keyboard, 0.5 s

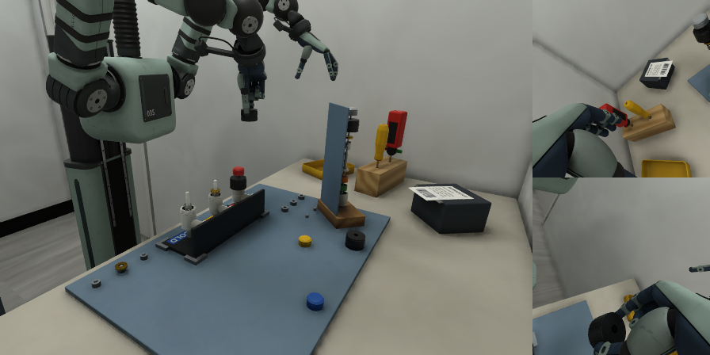R -37 100 720, 1 100 -1, 16 1 99, 21, tips 12 15 105, 12 60 106, 5 36 59, -8 34 53. L 139 33 929, 0 100 0, -96 0 27, 81, tips 13 10 103, 18 -89 104, 3 -89 105, -11 -90 102. Base. Camera 352, 1 34 94, 100 -2 0

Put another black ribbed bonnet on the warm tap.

R> a41 f1 s74 q21 x15 index 0 1 0 middle 0 0 1 ring 0 0 1
